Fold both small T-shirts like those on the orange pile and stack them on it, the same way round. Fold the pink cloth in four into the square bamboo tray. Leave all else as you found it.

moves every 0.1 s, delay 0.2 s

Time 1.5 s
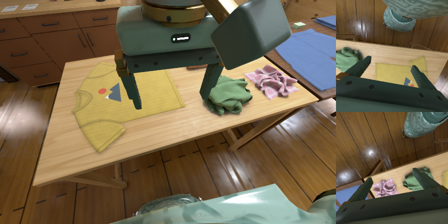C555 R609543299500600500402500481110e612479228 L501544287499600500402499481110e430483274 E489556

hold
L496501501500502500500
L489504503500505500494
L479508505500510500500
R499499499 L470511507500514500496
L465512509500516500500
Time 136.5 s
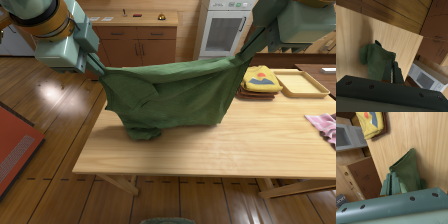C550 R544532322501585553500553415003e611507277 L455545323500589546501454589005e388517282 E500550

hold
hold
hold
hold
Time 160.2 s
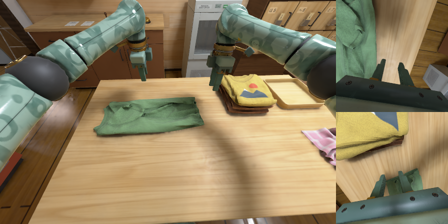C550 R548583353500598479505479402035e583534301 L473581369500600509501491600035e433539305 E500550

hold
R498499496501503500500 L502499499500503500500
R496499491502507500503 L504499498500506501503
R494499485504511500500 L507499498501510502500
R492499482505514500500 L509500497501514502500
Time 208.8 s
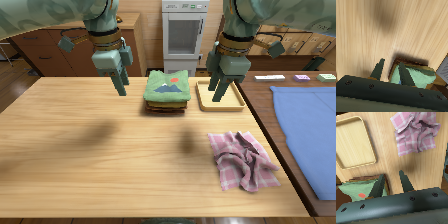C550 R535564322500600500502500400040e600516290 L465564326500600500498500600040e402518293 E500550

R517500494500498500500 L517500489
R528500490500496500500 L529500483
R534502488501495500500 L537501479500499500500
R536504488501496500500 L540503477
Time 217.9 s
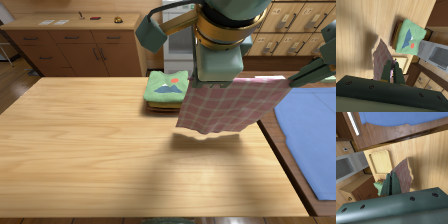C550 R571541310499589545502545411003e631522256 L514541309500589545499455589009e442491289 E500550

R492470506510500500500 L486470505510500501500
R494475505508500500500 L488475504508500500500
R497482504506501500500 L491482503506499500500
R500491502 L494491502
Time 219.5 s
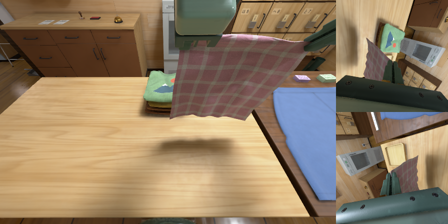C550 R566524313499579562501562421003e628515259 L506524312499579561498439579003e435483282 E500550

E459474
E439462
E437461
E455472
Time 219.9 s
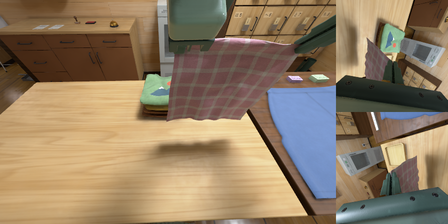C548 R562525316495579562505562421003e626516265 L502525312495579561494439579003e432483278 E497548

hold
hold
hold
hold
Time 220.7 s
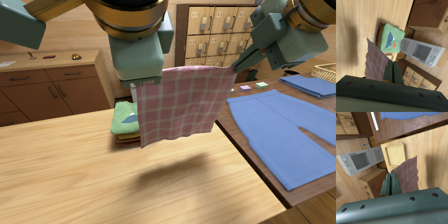C540 R541527326482579559523562425003e615518291 L484527309482579559476439575003e423486260 E484540

hold
R499503503498500499500 L499504503499500500500
R497508507497500498500 L498509507497500499500
R495515511495500498500 L497515512494500498500
R494519513493500498500 L496518514493500498500
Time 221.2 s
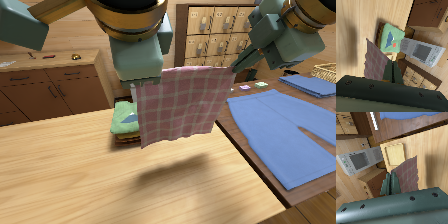C540 R541528327482580558523560424003e615518292 L484529310482580558476439576003e423487261 E484540

R495521513492500498500 L497521514493500498500
R496522512492500498500 L497522512493500498500
R497523510492500498500 L497523510492500497500
R497523508492500498500 L498524508491500497500
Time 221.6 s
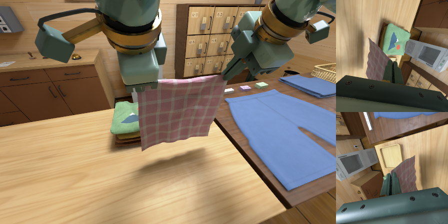C540 R539537333485586549525551418003e612520295 L482537315484585550475448582003e422493266 E484540

R498524505491500497500 L498525506491501497500e496523514
R499524501490500496500 L500524501490501497500
R503520490487500496500 L502520490487500496500
R506516479485500496500 L506516479485500495500
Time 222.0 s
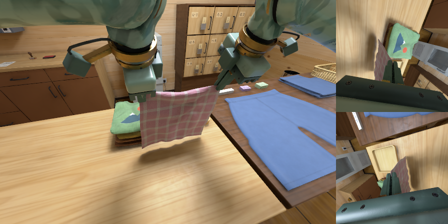C540 R538547336488592538527540412003e610523299 L481547319488592538473460588003e421501271 E484540

R508514473486500496500 L508515474485500495500
R508515474487500496500 L508516475487500496500
R507516476487500496500 L507516476488500497500
R507517477488500496500 L507516477488500497500
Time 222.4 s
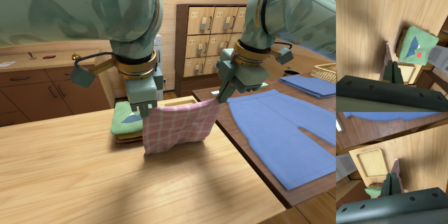C540 R540554328494598519528520406003e610524299 L484554311495598519471480594003e420505274 E484540

R507517478489500496500 L506517478488500497500
R506518479489500497500 L506518479489500497500
R506518480490500497500 L506519480491500497500
R506519480491500497500 L506519481491500497500
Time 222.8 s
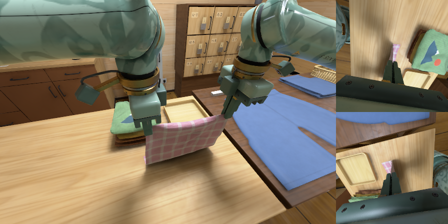C540 R543561319499600503529503404003e611525298 L486561302499600503471497596003e419508275 E484540

R506519481491500497500 L506519481491500497500
R505520481491500498500 L505520481491500497500
R505519481492500498500 L505520481492500497500
R506519481493500498500 L505519481492500498500
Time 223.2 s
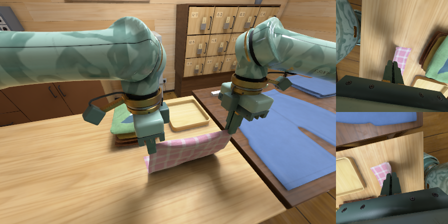C540 R545570311503599489529489405003e612527297 L489570294503599490471511595003e419514277 E484540

R506518481493500498500 L506519481493500498500
R506519481493500498500 L506519481493500498500
R505518481494499498500 L506519482494500498500
R505517482494499498500 L505518482494500498500
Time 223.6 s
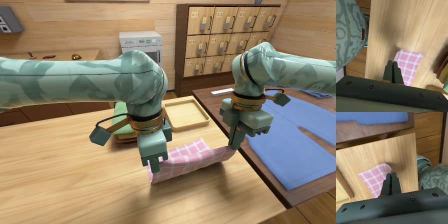C540 R548578303506598479528478407003e614531296 L491578286506598479471522593003e418520279 E484540

R505514485495500498500 L505514485495500498500
R504511489496500499500 L503510489496500499500
R502505494 L502505494498500499500
R500501497
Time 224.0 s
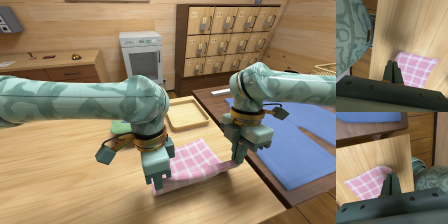C540 R550585297509595472528470409003e616535295 L493585279509595472472530591003e418527281 E484540

hold
hold
hold
E500506
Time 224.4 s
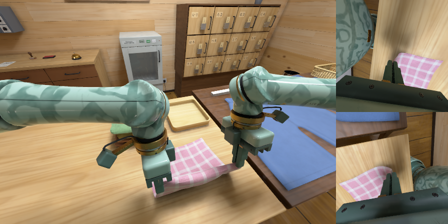C540 R550586296509595470528469409003e616535295 L494586279509595470472531591003e418528281 E484540

E498526
E495554
L500500499 E492575
E492575
E495553
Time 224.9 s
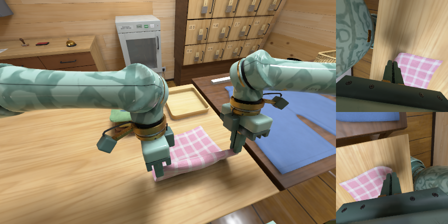C547 R549583298509595471529469409003e615533298 L493583280510595471471531591003e417526282 E483547

hold
hold
hold
hold
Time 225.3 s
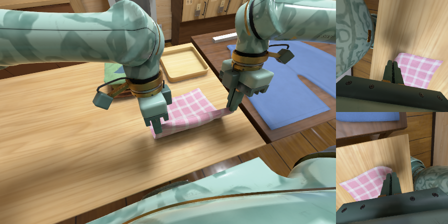C559 R548579302510595471531469410003e614529303 L492580283510595471469531590003e416522283 E482560

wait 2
R497499504501499500500 L499499501501499501500
R494499509502498500500 L497499504502498501500
R490499515503497501500 L496500507503496501500
R488500519504496502500 L495500510504495501500
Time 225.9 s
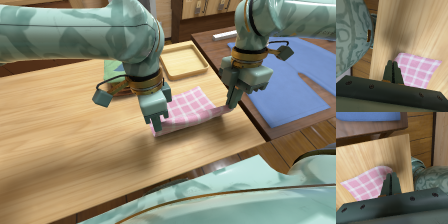C560 R547579303510595472532470410003e613529304 L492579283510595472468530590003e416522283 E482560

R488500520505495502500 L494500512505495502500
R489501520506496502500 L493501513506496502500e498500499
R491506519508498503500 L493506516508498503500
R491512519510499505500 L492512518509499504500
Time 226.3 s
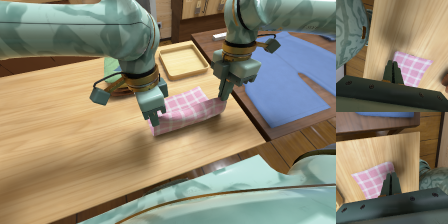C560 R542579311510597478538476411003e609529308 L490580288509597478462524589003e415520282 E482560

R492516519511500505500 L492516519510500505500
R492518518510500505500 L492518518510500505500
R492518517510500505500 L492518517510500504500
R493517516510500504500 L493518517510500504500
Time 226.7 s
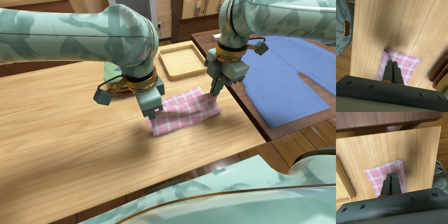C560 R539585319504599491540490409003e608532309 L486585295504600491460510591003e414521282 E482560

R493517516510500504500 L493517517510500504500
R493517516510500505500 L493517516510500504500
R493517516509500504500 L493517516509500504500
R493515515508500504500 L493516515508500504500
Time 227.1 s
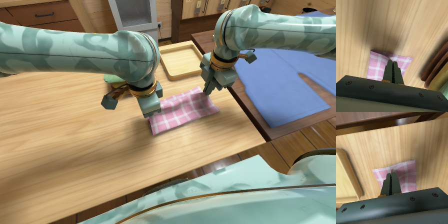C560 R536592326498600504541504409003e608537309 L483592303498600504460495591003e415524283 E482560

R494513513506500503500 L494513513506499503500
R496509509505500502500 L495509509505499502500
R498505504503500501500 L498504504
R499501501 L499501501
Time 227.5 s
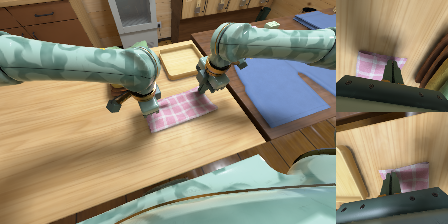C560 R533598332494599514540515410003e608542309 L480599309493599514460484590003e416528284 E482560

hold
hold
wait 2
L499499497
R500499500500500500513 L497500496500500500513
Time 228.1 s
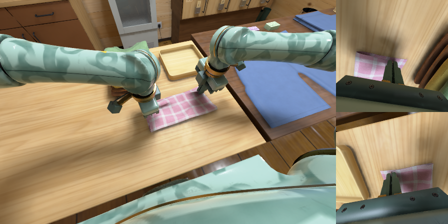C560 R533599333493599516540517410003e608543309 L480600309493598516460483590003e416529284 E482560

R499499501 L496499499
R498498503500500500519e498496502 L497499502500500500519
R498498505 L498498504
R498497505500500500510 L498497505500500500510
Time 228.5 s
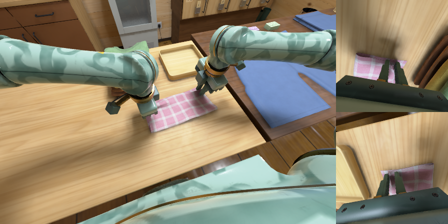C560 R532599333493599516540517410029e608543309 L479599309493598516460483590030e415528284 E482560

R498495504 L498494505
R498490502 L499490503
R500484500 L500484500
R501478498 L501478497
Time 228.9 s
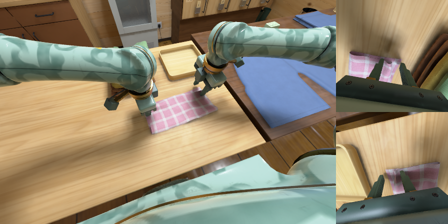C560 R532598335493599515540517410044e606541310 L478598311493598516460483590044e414528283 E482560

R503471494 L502470493
R504467491 L503467490
R503476493 L503476493
hold
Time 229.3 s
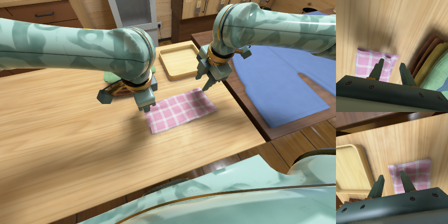C560 R532588334493599516540517410044e607537310 L479588309493598516460482590044e414522282 E482560

hold
hold
B500499500
B501492495
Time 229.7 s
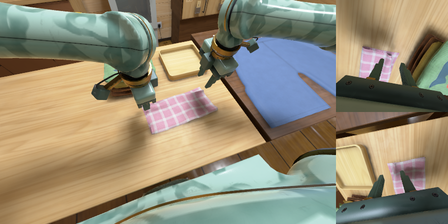C560 R533584333493599515540517410044e608534309 L479584308493598516460483590044e414517281 E482560

B502478487
B503463478
B503454473
B503453472
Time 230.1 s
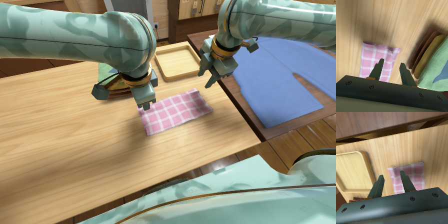C560 R533584333493599516540517410044e606535310 L479584309493598516460483590044e413517280 E482560

R500499498 B502460476
B502472483
B501487492
hold
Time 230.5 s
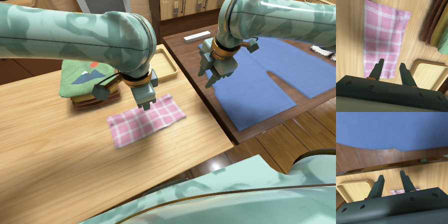C560 R533584333493599515540517410044e605534309 L479584308492598516460483590044e412517280 E482560

hold
hold
hold
hold
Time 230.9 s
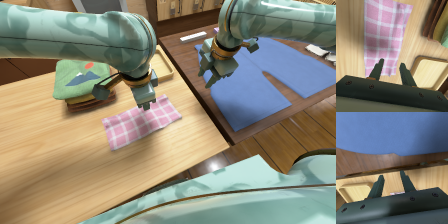C560 R533584333493599515540517410044e608535309 L479584309493598516460483590044e415517282 E482560

hold
E502499
E516493
E537485
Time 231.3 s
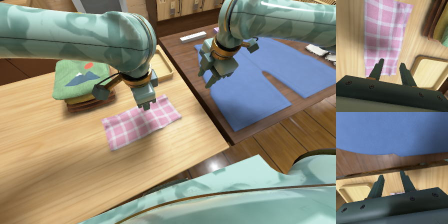C560 R533584333493599515540517410044e608535309 L479584309493598516460483590044e414517282 E482560

E553479
E550481
hold
hold
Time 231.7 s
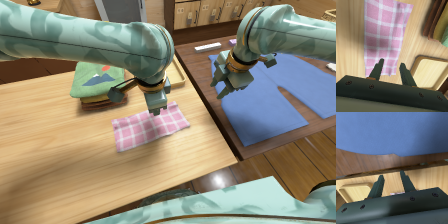C556 R547585326495599516527517405044e617535292 L490585310495598517473483595044e422518292 E490557

hold
hold
hold
hold
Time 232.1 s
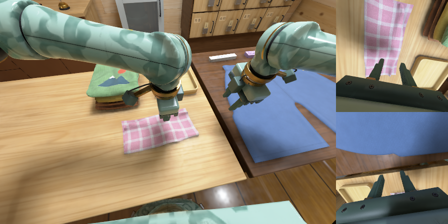C555 R554585321497599517519517403044e622536282 L496586310496598517481483597044e427518298 E495555

hold
R496499497500503501500 L498500500500504500500
R492498494500506501500 L495500501499508500500
R486498491499510501500 L491501502498512501500
R482497489499513502500 L490501503498515501500
R481497487499514503500 L490502502497517501500
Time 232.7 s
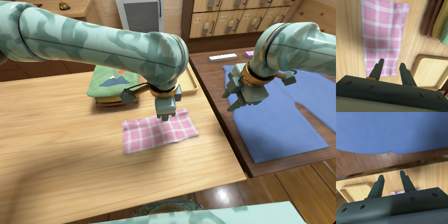C555 R552585320497599517513517402044e621536282 L495586310497599516488484598044e426520298 E495555

R481498487499514503500 L490502502497518501500
R480498487499514503500 L491502502497518501500
R479498488499514503500 L492502502498517501500
R479498488499515503500 L492502503498517501500
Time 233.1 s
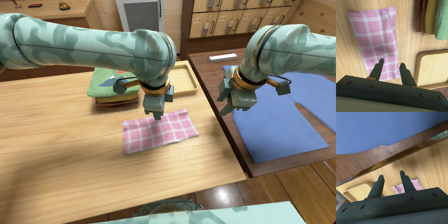C555 R544584315496599517492516402044e617533287 L491587311500599512513488598044e420524298 E495555

R479499488499515502500 L493501502498517501500
R479499488499514502500 L494501502497517501500
R479499488499514503503 L494502502497518501503
R479499488499514503500 L495502502497518501500
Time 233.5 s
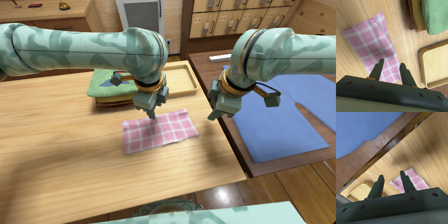C555 R535584310496598517471515405044e611530293 L488587312501600509537492593044e416528297 E495555

R479499488499514503500 L496502502498517501500
R479500489499514503500 L496502502498517501500
R478499489499515503500 L497502501497517501500
R478499488499515503500 L498502501497517501500
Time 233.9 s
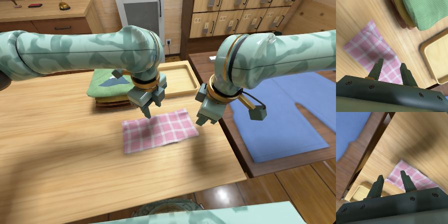C555 R526584306496598517452513413047e602527299 L486589313501600504559496580047e415532297 E495555

R478500488499515503500 L499502502498517501500
R477501489499515503500 L500502502499515501500
R477502490500516504500 L501502501500513500500
R476503489500517504500 L501502502501512500500
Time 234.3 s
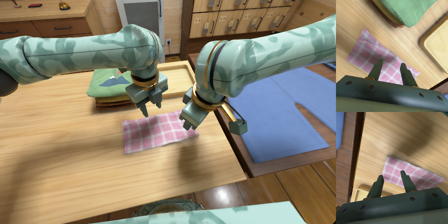C555 R517584301495598517434510426047e592522304 L485590314500600500577500563047e415535297 E495555

R477505489501517504500 L501502502500512500500
R476507489501517504500 L502502502500513500500
R476509490501517505500 L502502501500513500500
R476510490500518504500e468501506 L503502501501512500500e504510501
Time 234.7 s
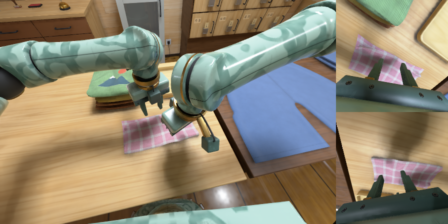C555 R507586297495598520418507444047e580519307 L485591315500600500587500549047e415538297 E495555

R476509490500517504500e467502504 L504502502501511500500
R480508491500514504500 L504502502500510500500
R486505493501510503500 L503501501500507500500
R493503497 L502500499500504500500
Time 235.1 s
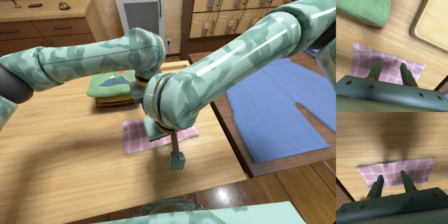C555 R497590293494597522406502466047e566518309 L487592316500600500595500533047e417541297 E495555

hold
hold
R500499499
hold
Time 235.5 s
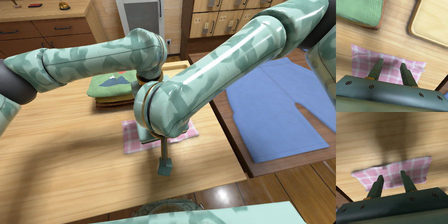C555 R494591292494597524404500472047e561518310 L488592316500600500596500527047e418542298 E495555

hold
R500502499 L500503500
R500505499 L500506499
R501509499 L500509499
R501512499 L500511498
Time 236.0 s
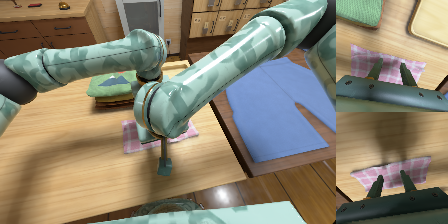C555 R494592292493597524404500472047e561518310 L487593316500600500596500528047e418542298 E495555

R501513499499501500500 L501513498
R500513499 L501513498
R500513499 L500513499
R501513499 L500513499
